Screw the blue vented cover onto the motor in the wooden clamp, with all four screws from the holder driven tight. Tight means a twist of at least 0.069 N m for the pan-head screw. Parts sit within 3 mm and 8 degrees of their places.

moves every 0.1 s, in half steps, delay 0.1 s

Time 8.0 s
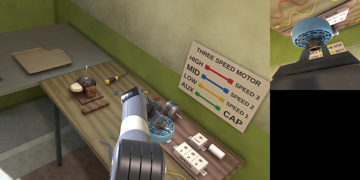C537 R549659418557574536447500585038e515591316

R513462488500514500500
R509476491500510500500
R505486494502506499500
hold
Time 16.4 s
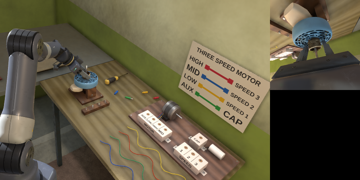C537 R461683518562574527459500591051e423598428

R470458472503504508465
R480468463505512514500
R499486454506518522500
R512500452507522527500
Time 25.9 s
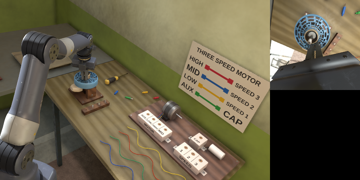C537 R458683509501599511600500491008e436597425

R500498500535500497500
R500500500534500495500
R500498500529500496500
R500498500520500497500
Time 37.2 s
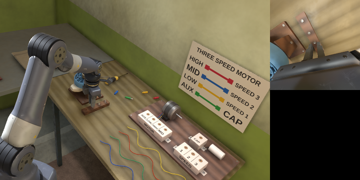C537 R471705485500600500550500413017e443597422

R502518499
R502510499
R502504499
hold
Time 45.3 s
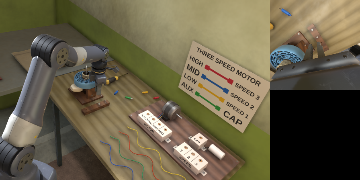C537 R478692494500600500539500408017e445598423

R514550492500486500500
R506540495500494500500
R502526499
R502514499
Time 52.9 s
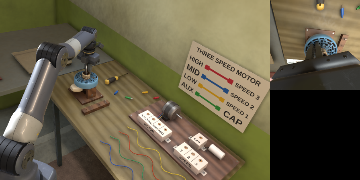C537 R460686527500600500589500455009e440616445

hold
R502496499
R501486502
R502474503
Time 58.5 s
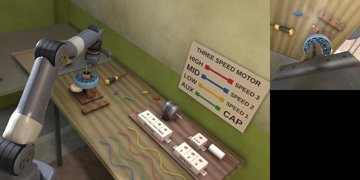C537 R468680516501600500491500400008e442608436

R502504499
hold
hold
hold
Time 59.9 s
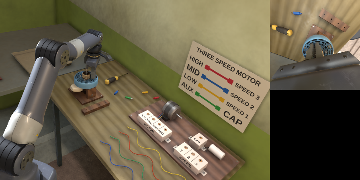C537 R468685517501600500491500400008e442608437

R500504497
R500506497
R500508497
R500498497
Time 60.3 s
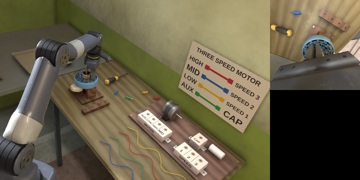C537 R468686517501600500491500400008e442608437

hold
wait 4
R499498496501536502500
R500500493501568502500
R498500494501554502500
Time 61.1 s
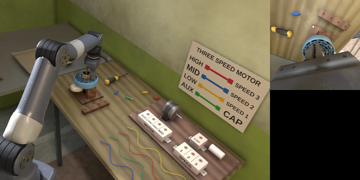C537 R468686516501600500479500402008e442608437

R499500496498528501510
R499500496498510501506
hold
hold
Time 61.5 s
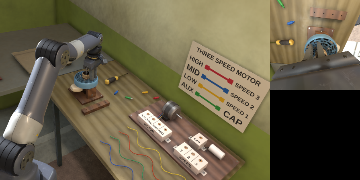C537 R468687516500600499454499411014e442608437

R500496500
R502490499500496500500
R500480497500488500540
R500468497502480499540
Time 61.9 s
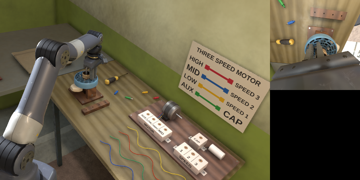C537 R468685516500600499456499410014e442608437

R499458498502472499540
R492464499500472500540
R483476500500474500540
R474488502500478500540
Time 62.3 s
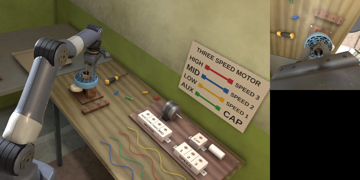C537 R467678516500600500475500403045e442607436

R471496501500482500532
R471502501500482500500
R474508502499478498500
R481520501499474498500
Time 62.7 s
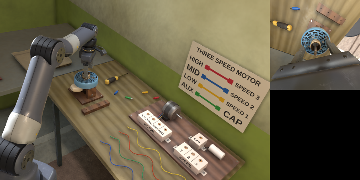C537 R461678517500600500490500401081e439606435

R490532500500474500500
R496532498500476500500
R499526498500482500500
R500516497500488500500
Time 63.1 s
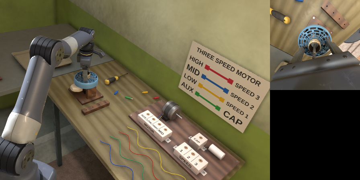C537 R458684517501600500509500400082e438606436

R502510499500492500500
R502506499500492500500
R500506497500490500500
R500504497500492500500
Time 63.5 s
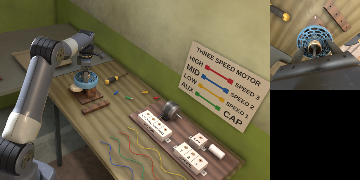C537 R458687517501600500516500401082e438607437

hold
hold
R500504497500500500496
hold
hold
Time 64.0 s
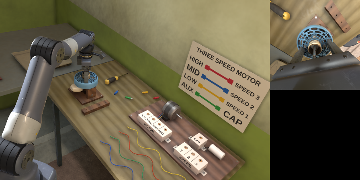C537 R458687517501600500518500402082e438607437

R500504500
hold
hold
R501500502503500500489
R501496502503504500500
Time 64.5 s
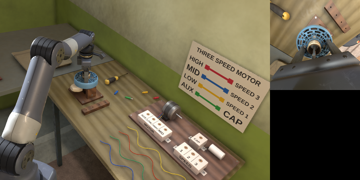C537 R458687517501600499518499402076e438607437

R502496499501530502500
R502496499501556502500
R502496499503568500500
R499496498502568499500
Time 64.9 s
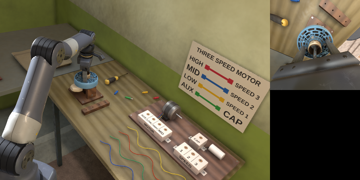C537 R459687517500600499499499400073e438608437

R499496498500544500500
R500496500501512502510
R502496499500474500507
R502496499502444499500
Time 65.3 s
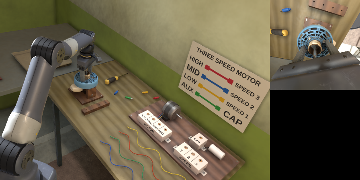C537 R459686517500600500470500405076e438608437

R499498498500432500500
R500498497499436498500
R500500497499460498500
R499500498500490500489
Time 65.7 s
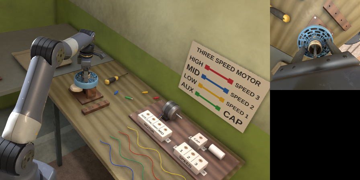C537 R459686518500600500515500401078e438607437

R500498497501526502500
R499498498501556502500
R499498498503570500500
R500498500503568500500
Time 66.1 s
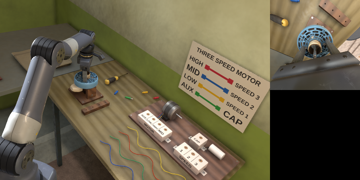C537 R459686517500600499498499400073e438607437

R502498499500544500504
R502498499500510500510
R502498499500474500507
R502498499500444500500
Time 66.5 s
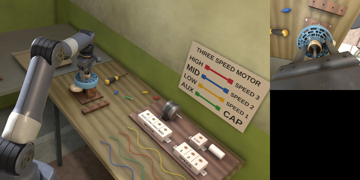C537 R458686517500600500469500405071e438607437

R502498499499430498500
R500498500500432497500
R499498498500456500500
R500498497500488500489
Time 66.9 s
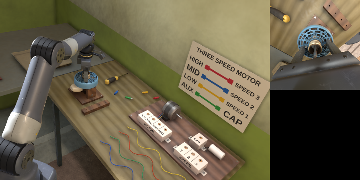C537 R458686518501600500515500401078e438607437

R500500497500526500500
R499500498501554502500
R499498498501568502500
R502498499501568502500
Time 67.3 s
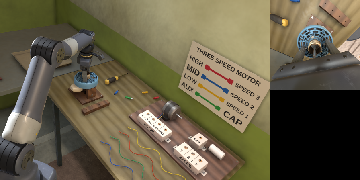C537 R458686517500600500499500400073e438607437

R502498499502542499504
R502498499502512499510
R500498500500474500507
R499498498500444500500
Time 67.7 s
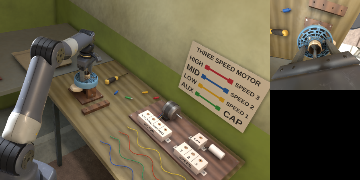C537 R459686517500600500470500405078e438607437

R500500497500432500500
R500498497500436500500
R500498497500460500500
R500498497502490499489
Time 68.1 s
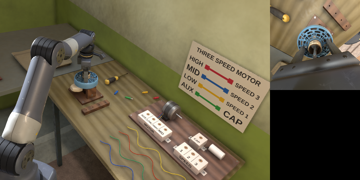C537 R459686517500600500511500401078e438607437

R500498497502528499500
R499498498500556500500
R500498500501568502500
R502498499501566502500
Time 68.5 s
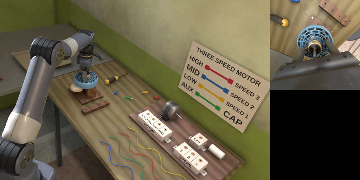C537 R458686517501600500492500400073e438607437

R502498499501544502504
R500498500500512500510
R500498500502474499507
R500500497500444500500
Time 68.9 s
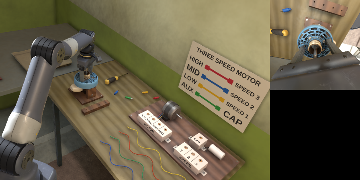C537 R458686518500600499470500405081e438608438

R500498497499432498500
R500498497499436498500
R500498497500462500500
R500498497500486500500
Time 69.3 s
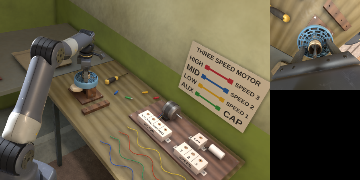C537 R458686517500600500515500401078e438607437

hold
hold
R500498497501530502489
R500498497501558502500
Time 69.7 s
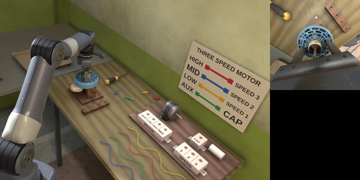C537 R458686517500600500515500401076e438607437

R499498498501568502500
R499498498501564502500
R500498500500542500500
R502498499500510500506
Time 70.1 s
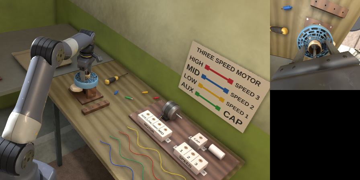C537 R458686517500600500469500405071e438607437

R502498499502474499500
R500498497500446500500
R499498498499434498500
R500498497499434498500
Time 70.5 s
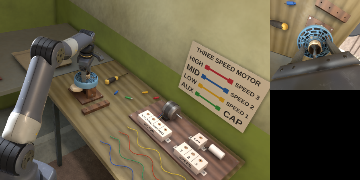C537 R459686517500600500486500401078e438607437

R500498497500460500500
R500498497500492500489
R499498498500528500500
R499498498501556502500
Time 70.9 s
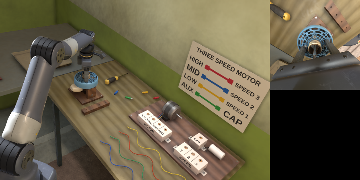C537 R459686517500600500514500401072e438607437

R502498499501566502500
R502498499501566502500
R502498499502544499504
R500498500502512499510
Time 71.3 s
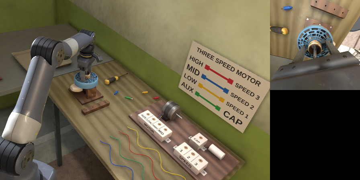C537 R459686517500600499469499405071e438607437

R500498500500472500507
R500498497500444500500
R500498497500434500500
R500498497500436500500
